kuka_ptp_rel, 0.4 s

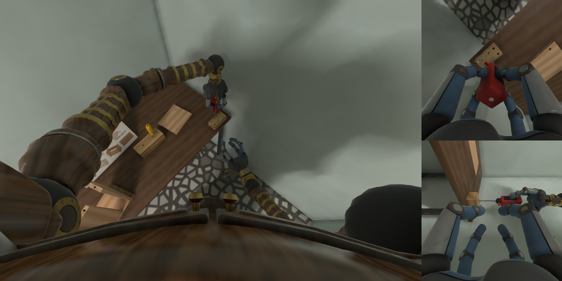R joints -48 -22 18 73 7 38 46, 526 -90 118, 89 46 -1, 33 -63 71, 50, tips 0 -35 179, 34 0 179, 0 35 179, -34 0 179. L joints 13 62 -92 63 66 -75 17, 744 -12 222, 0 -2 -100, -80 60 -1, 35, tips 0 27 177, 27 0 177, 0 -27 177, -28 0 178. Torso joints 617. Base. Camera 97 0 1079, 42 1 -91, 2 -100 0

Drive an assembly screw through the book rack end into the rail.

R: GRIP(49.4)
L: GRIP(19.9)
